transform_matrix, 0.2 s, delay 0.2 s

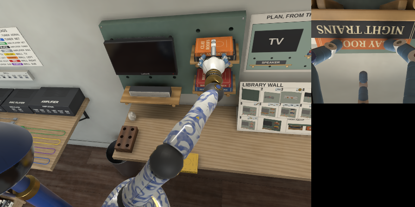R 641 -286 580, 100 3 -1, -2 87 49, 80, tips 0 -48 146, 42 24 146, -41 24 147. Base. Camera -195 -310 1186, 63 27 -73, 20 -96 -18
matrix: -0.021 -0.022 1.000 0.641 0.489 0.872 0.030 -0.286 -0.872 0.489 -0.008 0.580; gripper: 0.080; thumb: 0.000 -0.048 0.146; index: 0.042 0.024 0.146; middle: -0.041 0.024 0.147
base: 0.000 0.000 0.000

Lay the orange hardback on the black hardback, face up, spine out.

matrix: -0.021 -0.022 1.000 0.649 0.489 0.872 0.029 -0.287 -0.872 0.489 -0.007 0.580; gripper: 0.079; index: 0.042 0.024 0.147
